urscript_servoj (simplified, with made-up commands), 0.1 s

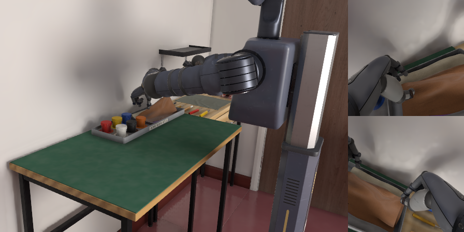R joints 69 69 -79 91 -107 35 -149, 623 -372 115, 15 24 -96, 99 -1 15, 0, tips 14 41 124, 17 51 126, 7 45 63, -10 43 56, -22 42 51. L joints 73 -10 -84 50 43 -52 77, 659 -189 74, 1 -35 -94, -100 1 -2, 21, tips 15 -22 124, 15 -72 125, 6 -44 74, -10 -40 66, -22 -39 60. Torso joints 651. Base. Camera -226 1129 541, 45 -84 -31, -87 -49 5
right: servoj([1.2108, 1.2063, -1.3716, 1.5891, -1.8606, 0.6180, -2.5997])
right: rq_move(255)
right: set_thumb([0.014, 0.041, 0.124])
right: set_index([0.017, 0.051, 0.126])
right: set_middle([0.007, 0.045, 0.063])
right: set_ring([-0.010, 0.043, 0.056])
right: set_little([-0.022, 0.042, 0.051])
left: servoj([1.2729, -0.1660, -1.4713, 0.8762, 0.7438, -0.9132, 1.3442])
left: rq_move(198)
left: set_thumb([0.015, -0.022, 0.124])
left: set_index([0.015, -0.072, 0.125])
left: set_middle([0.006, -0.044, 0.074])
left: set_ring([-0.010, -0.040, 0.066])
left: set_little([-0.022, -0.039, 0.060])
set_torso([0.651])
set_base([0.000, 0.000, 0.0000])

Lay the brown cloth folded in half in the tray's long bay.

right: set_thumb([0.019, 0.070, 0.110])
right: set_index([0.022, 0.023, 0.110])
right: set_ring([-0.011, 0.042, 0.056])
right: set_little([-0.021, 0.042, 0.051])
left: servoj([1.2720, -0.1687, -1.4714, 0.8717, 0.7436, -0.9115, 1.3434])
left: set_thumb([0.015, -0.021, 0.124])
left: set_little([-0.021, -0.039, 0.060])
set_base([0.000, 0.000, -0.0001])
